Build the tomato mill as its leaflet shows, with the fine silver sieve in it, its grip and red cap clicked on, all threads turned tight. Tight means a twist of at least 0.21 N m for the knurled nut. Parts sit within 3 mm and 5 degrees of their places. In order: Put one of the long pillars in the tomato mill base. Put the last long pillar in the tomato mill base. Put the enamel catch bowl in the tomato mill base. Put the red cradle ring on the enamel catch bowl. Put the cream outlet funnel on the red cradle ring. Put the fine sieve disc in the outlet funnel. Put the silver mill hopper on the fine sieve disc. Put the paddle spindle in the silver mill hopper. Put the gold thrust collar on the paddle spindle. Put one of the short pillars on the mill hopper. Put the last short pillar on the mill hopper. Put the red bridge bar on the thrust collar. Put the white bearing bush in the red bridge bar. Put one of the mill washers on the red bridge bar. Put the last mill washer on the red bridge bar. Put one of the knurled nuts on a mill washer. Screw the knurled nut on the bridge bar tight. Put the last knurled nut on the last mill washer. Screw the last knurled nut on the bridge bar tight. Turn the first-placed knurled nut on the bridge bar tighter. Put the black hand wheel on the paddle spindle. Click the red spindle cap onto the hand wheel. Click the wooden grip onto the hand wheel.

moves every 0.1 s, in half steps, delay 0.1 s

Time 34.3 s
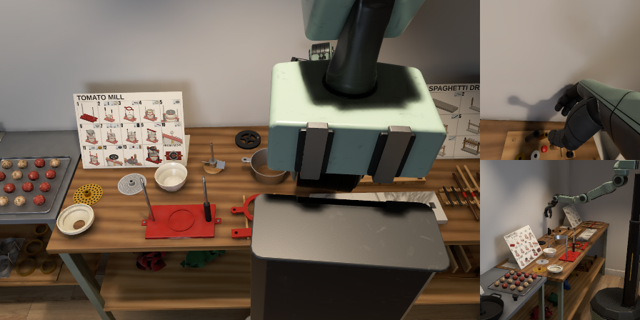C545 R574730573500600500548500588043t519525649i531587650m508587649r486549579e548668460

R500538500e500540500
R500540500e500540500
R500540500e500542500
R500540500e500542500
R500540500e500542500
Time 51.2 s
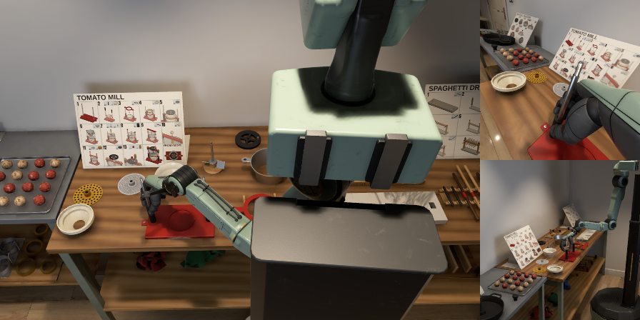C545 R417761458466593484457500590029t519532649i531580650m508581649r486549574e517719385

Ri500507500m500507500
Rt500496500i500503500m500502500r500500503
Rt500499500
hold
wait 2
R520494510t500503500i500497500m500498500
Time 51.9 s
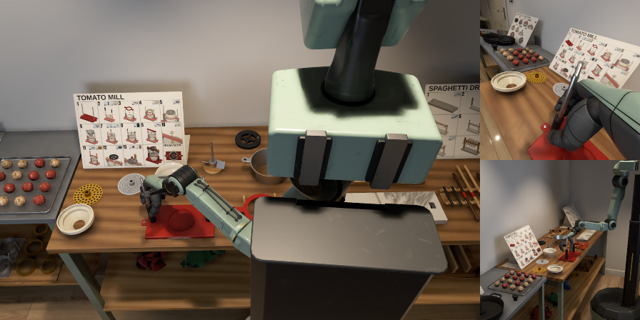C545 R417761458466593484457500590042t520525648i531587650m508586649r486549580e517719385

R539488520t500505500i500495500m500496500
R542488530507502499500i500495500
R534494539515506495500t500504500i500496500m500496500
R522500548522510489500t500502500i500499500m501500500r500500499
R513506553527514487500t500503500i500499500m500499500r500500497
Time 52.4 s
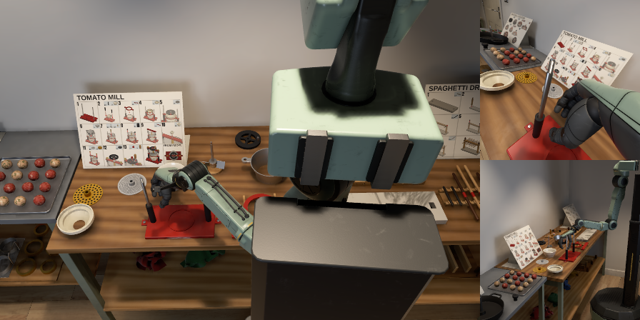C545 R426759467470595495461492592032t520531648i531581650m508582649r486549580e520720384

R509508553531516487500t500501500r500499500
R509510553531516487500t500502500i500498500r500499500
R510510556531514487500t500499500i500499500r500500502
R511510554531514487500
R507508546526514489500t500499500
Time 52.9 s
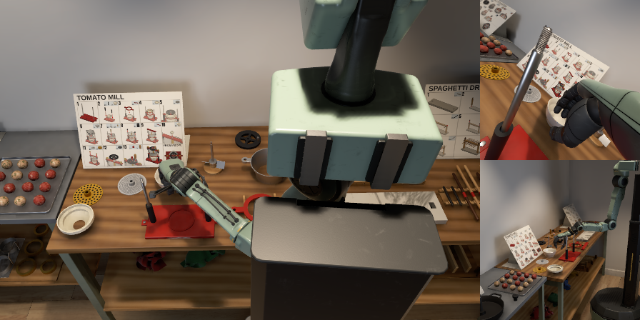C545 R430762484483595525471471591030t520532648i531580650m508581649r486548579e516719386

R505506536521510491500
R503504520513506494500
R501500507507502499500
hold
R500500500
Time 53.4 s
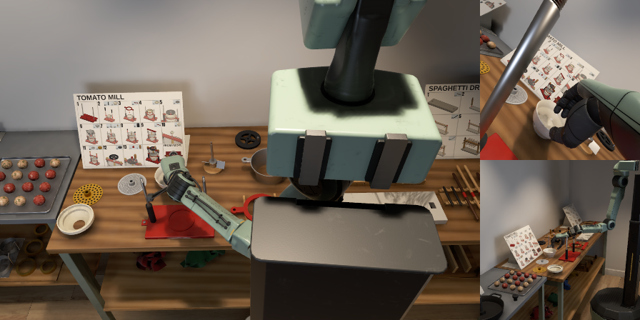C545 R431763490489593536474462589030t520531648i531580650m508581649r486549580e515718387

R499500502
hold
hold
hold
R502518501
R501536503
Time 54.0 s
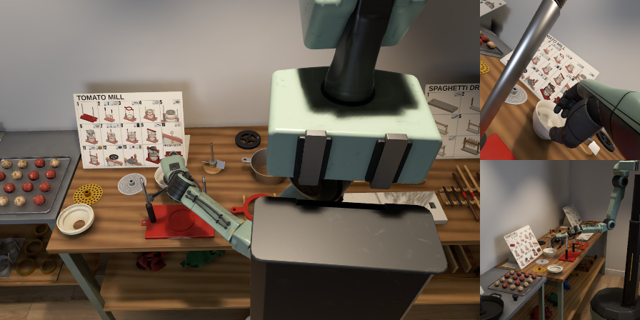C545 R431763490489592536474462589030t520531648i531580650m508581649r486549580e514718387

R501542503
R500538500501502498500
R501532498
R501520498500500500500
R501510498
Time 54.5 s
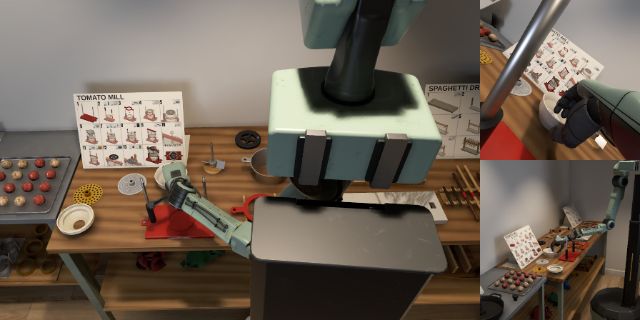C545 R431773490490593537475462589030t520531648i531580650m508581649r486549580e513718388

hold
R500500500
hold
Rt500501500i500498500
Rt500504500i500495500m500496500
hold
Rt500504500i500495500
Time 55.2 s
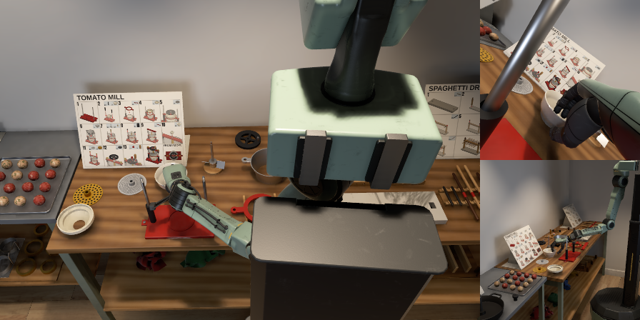C545 R431774490490593536475462589026t520533648i531577650m508580649r486549580e513718388

Rt500504500i500495500m500496500
Ri500495500
Rt499504500i500495500m500496500
Rt499504500i500495500m500496500
Rt500504500i500495500m500496500
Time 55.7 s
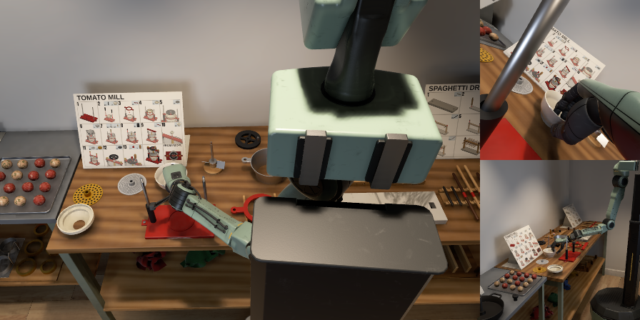C545 R431774490490593536475462589014t520539649i531570650m508574649r486549580e513718388

Rt500504500i500494500m500496500
Rt500504500i500494500m500496500
Rt500504500i500499499m501496500
Rt500499500m501496500
Ri499501499m500496500
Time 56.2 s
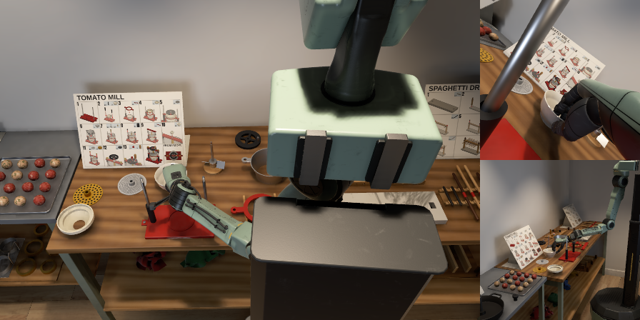C545 R431774490490593536475462589004t519543649i531565650m508568649r486549580e513718388

Rm500496500
Rt500502500m499500500
Rt501510497i499496498m500497498r500500498
Rt502519494i499492497m499494496r500500496
R500496500t502523491i498490496m499491495
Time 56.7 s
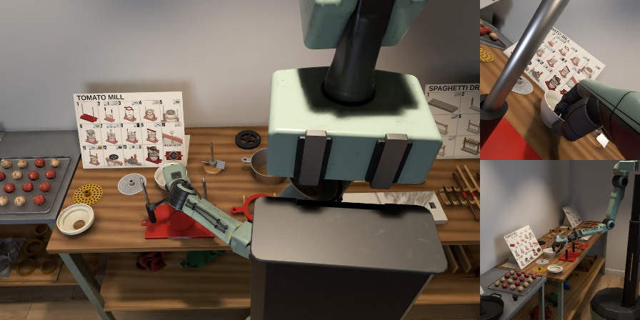C545 R431774490490593536475462589001t520544648i530565649m508565649r486549579e513718388

R501482496t502521492r500500496
R503468486500502500500r500500497
R508458460500506500500t502519493i498490496m500491495r500500497
R514454434500510500500r500501497
R517464416500514500500r500501497
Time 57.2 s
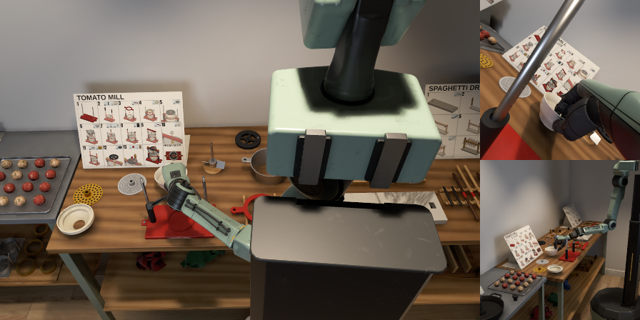C545 R433766482491593536479462590000t519546648i530565649m508565649r486549573e518720382

R518476408500516500500
R519490406501516498500r500501497
R517500404501516498500
R518506402498516499500
R518508408498516499500r500501498
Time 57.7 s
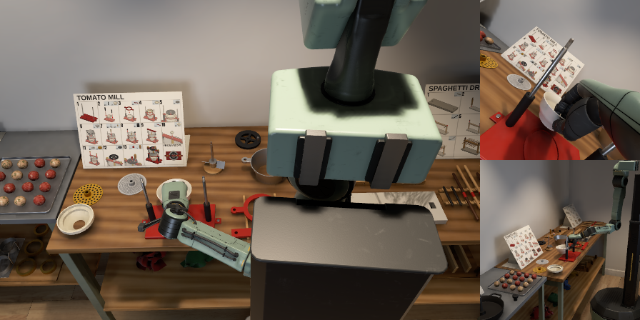C545 R438763455496593538492462592000t519546648i530565649m509565649r486550569e527721373

R514508428500514500500
R509508452498508499500
R505506476499504497500
R502502490
hold
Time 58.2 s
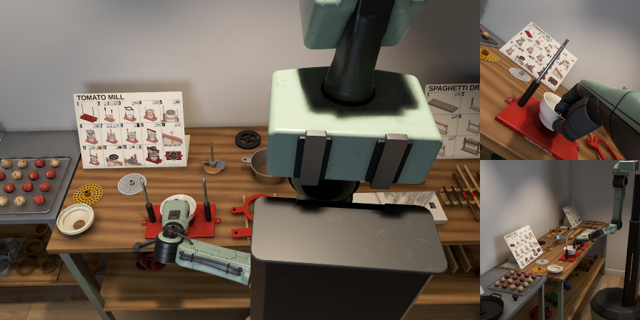C545 R441764443500592538499462592000t519546648i530565649m509565649r486551567e529721372

hold
hold
R502510501504500501500
R502520501510500502500
R501522498
R501518498506500500500
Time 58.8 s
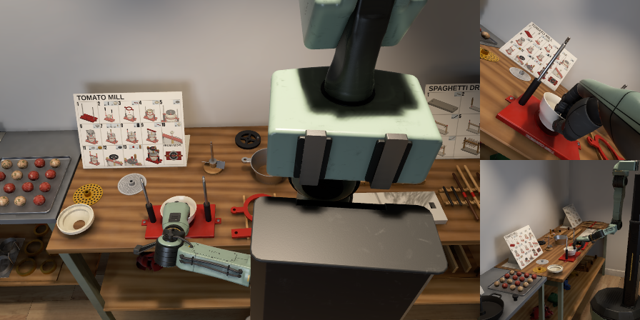C545 R441767443499591542499458591000t519546648i530565649m509565649r486551567e529721372

R500516500
R500514500
R500506500
hold
hold
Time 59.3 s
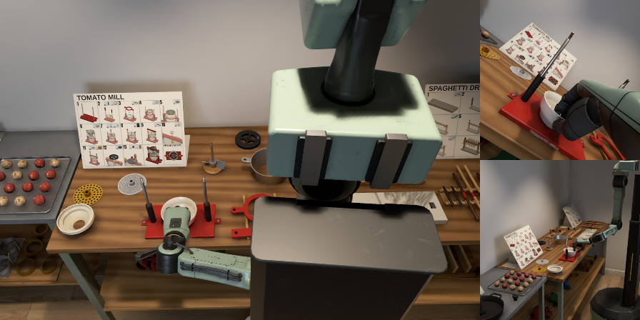C545 R441771443499590543499457590000t519546648i530565649m509565649r486551567e529721372

R500500500
hold
hold
hold
R501500503
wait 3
